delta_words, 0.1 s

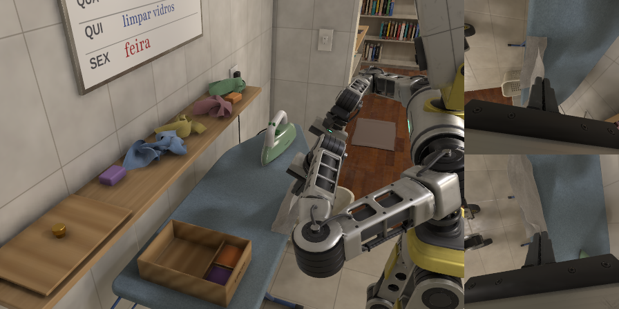R 242 622 1049, -47 87 -13, -84 -40 35, 2. L 169 621 873, -24 87 43, -84 -41 36, 2. Base. Camera 1653, -1 50 87, 100 2 0

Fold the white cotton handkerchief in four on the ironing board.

R right 5 up 26 away 7 tipright 1 open 2 L right 3 up 26 away 4 tipnear 1 ccw 1 tipright 1 open 2
